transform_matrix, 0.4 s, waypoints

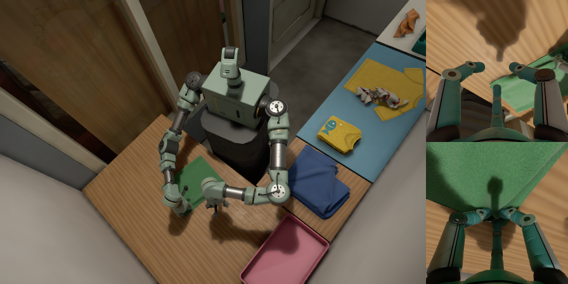R 590 -58 801, 0 0 -100, 37 93 0, 16, tips 0 -20 146, 12 6 148, -12 7 148. L 481 115 900, 0 0 -100, 89 -46 0, 50, tips 0 33 147, 29 -17 147, -29 -17 146. Base. Camera 674 438 2204, -32 -35 -88, -50 85 -16
right matrix: -0.929 0.371 0.004 0.590 0.371 0.929 0.003 -0.058 -0.002 0.004 -1.000 0.801; gripper: 0.016; thumb: 0.000 -0.020 0.146; index: 0.012 0.006 0.148; middle: -0.012 0.007 0.148
left matrix: 0.465 0.886 -0.001 0.481 0.886 -0.465 0.002 0.115 0.001 -0.002 -1.000 0.900; gripper: 0.050; thumb: 0.000 0.033 0.147; index: 0.029 -0.017 0.147; middle: -0.029 -0.017 0.146
base: 0.000 0.000 0.000

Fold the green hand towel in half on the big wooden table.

right matrix: -0.929 0.371 0.002 0.588 0.371 0.929 0.005 -0.062 0.000 0.005 -1.000 0.799; gripper: 0.000; thumb: 0.000 -0.018 0.145; index: 0.002 0.001 0.144; middle: -0.002 0.001 0.144
left matrix: 0.464 0.886 -0.001 0.481 0.886 -0.464 0.002 0.114 0.001 -0.002 -1.000 0.900; thumb: 0.000 0.033 0.146; index: 0.029 -0.017 0.146
